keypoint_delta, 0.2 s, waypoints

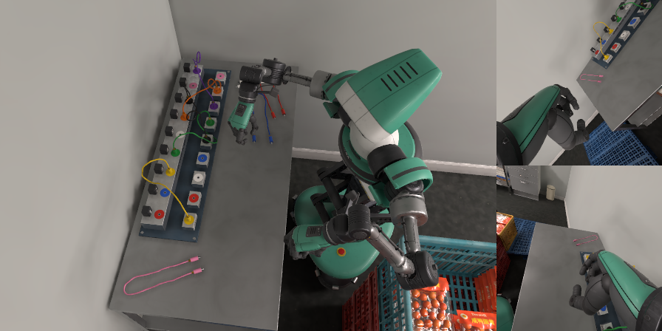R -19 1127 790, 21 97 -15, -59 0 -81, 12, tips 18 28 107, 17 66 108, 6 43 74, -10 40 66, -21 39 60. L 124 1031 349, -7 96 -25, 96 0 -28, 11, tips 17 -28 106, 18 -65 108, 6 -44 74, -10 -40 66, -22 -39 60. Base. Camera 1412, -2 86 52, 100 2 0

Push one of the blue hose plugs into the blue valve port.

R500500501502500503497500496t500500499i500500500m500500499r500500499l500500500 L500500501504499498495499501t500501500i500500500m500499500r500500500l501500501 B509496435
